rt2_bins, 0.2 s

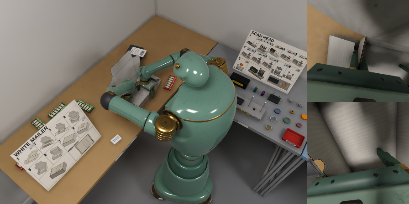R 448 -83 875, -1 0 -100, 100 3 -1, 109. L 502 75 879, 22 3 -98, 12 -99 -1, 2. Base. Camera -291 766 2301, 37 -46 -81, -78 -62 0

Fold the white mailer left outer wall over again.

0 128 128 128 128 128 128 1 129 125 127 130 127 149 255 128 128 128
